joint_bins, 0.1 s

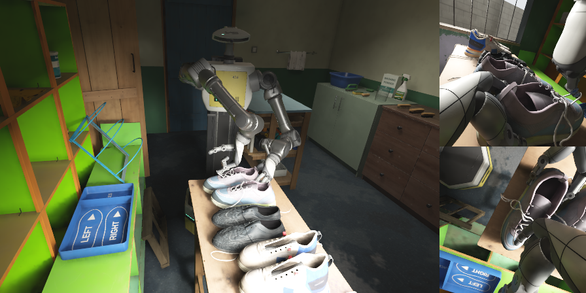R joints 106 13 -125 52 -65 81 140, 654 -77 341, 2 -92 -40, 7 40 -92, 58, tips 10 0 134, 16 102 135, 7 47 80, -11 43 71. L joints 19 28 -29 108 34 -47 64, 648 80 237, 7 -78 -62, -100 -7 -3, 66, tips 11 -5 134, 27 -87 136, 8 -88 135, -11 -91 131. Torso joints 685. Base. Camera 1611 -123 869, -90 6 -43, 4 100 5

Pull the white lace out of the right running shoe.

128 128 128 128 128 128 128 105 128 128 128 128 128 128 128 128 128 128 128 128 128 128 128 128 128 128 128 126 128 128 128 128 128 128 128 128 128 128 128 128 128 128 128 128
